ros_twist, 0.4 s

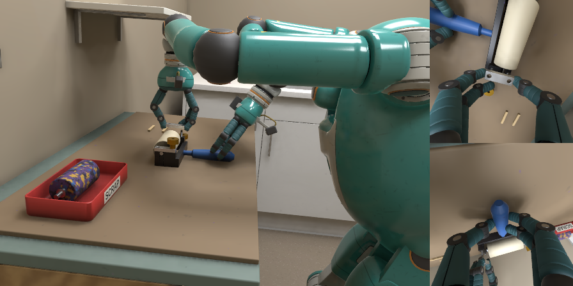R 397 93 35, 51 24 -82, -11 97 21, 18, tips 0 -19 145, 12 18 146, -12 14 144. L 529 43 77, 0 1 -100, 94 34 0, 35, tips 0 27 145, 12 -32 147, -12 -19 144. Base. Camera 254 934 309, 17 -94 -29, -98 -20 7

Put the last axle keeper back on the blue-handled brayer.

right_twist: {linear: {x: 0.000, y: 0.000, z: 0.000}, angular: {x: 0.00, y: 0.00, z: 0.00}}
right_gripper: {position: 0.003}
right_thumb: {thumb_x: 0.000, thumb_y: 0.000, thumb_z: 0.000}
right_index: {index_x: 0.000, index_y: 0.000, index_z: 0.000}
right_middle: {middle_x: 0.000, middle_y: 0.000, middle_z: 0.000}
left_twist: {linear: {x: 0.002, y: 0.002, z: 0.000}, angular: {x: 0.00, y: 0.00, z: 0.03}}
left_gripper: {position: 0.020}
left_thumb: {thumb_x: 0.000, thumb_y: 0.000, thumb_z: 0.000}
left_index: {index_x: 0.000, index_y: 0.000, index_z: 0.000}
left_middle: {middle_x: 0.000, middle_y: 0.000, middle_z: 0.000}
cmd_vel: {linear: {x: 0.000, y: 0.000}, angular: {z: 0.000}}
